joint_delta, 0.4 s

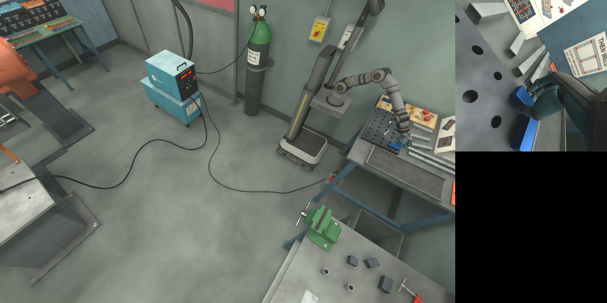R joints 15 36 -13 87 39 21 -60, 592 -219 224, 4 -22 -97, 100 1 3, 19, tips 15 22 104, 21 52 105, 4 53 105. Torso joints 491. Base. Camera 150 -1578 1325, -36 43 -83, 78 62 -2

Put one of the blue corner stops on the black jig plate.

R511506515507508485486485t503531487i496479491m500490496 B500500500
